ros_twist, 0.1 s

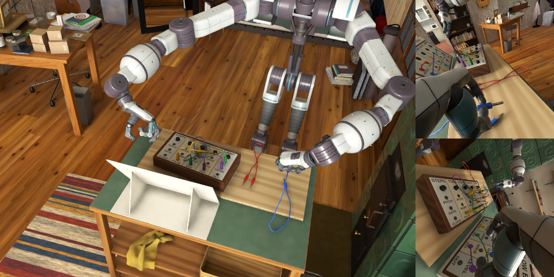R 880 -453 1006, 48 14 -87, -27 96 0, 35, tips 23 20 140, 23 96 142, 9 54 93. L 696 157 914, -25 -1 -97, -10 99 2, 0, tips 24 -43 133, 27 -69 135, 9 -55 79. Base. Camera 1869 211 2044, -71 -26 -66, -38 92 4

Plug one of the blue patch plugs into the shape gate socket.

right_twist: {linear: {x: 0.000, y: 0.000, z: 0.000}, angular: {x: 0.00, y: 0.00, z: 0.00}}
right_gripper: {position: 0.035}
right_thumb: {thumb_x: 0.000, thumb_y: 0.000, thumb_z: 0.000}
right_index: {index_x: 0.000, index_y: 0.000, index_z: 0.000}
right_middle: {middle_x: 0.000, middle_y: 0.000, middle_z: 0.000}
left_twist: {linear: {x: 0.025, y: -0.239, z: 0.107}, angular: {x: 0.25, y: -0.92, z: 0.56}}
left_gripper: {position: 0.000}
left_thumb: {thumb_x: 0.001, thumb_y: -0.021, thumb_z: -0.021}
left_index: {index_x: 0.007, index_y: 0.020, index_z: -0.020}
left_middle: {middle_x: 0.000, middle_y: 0.000, middle_z: 0.000}
cmd_vel: {linear: {x: 0.000, y: 0.000}, angular: {z: 0.00}}
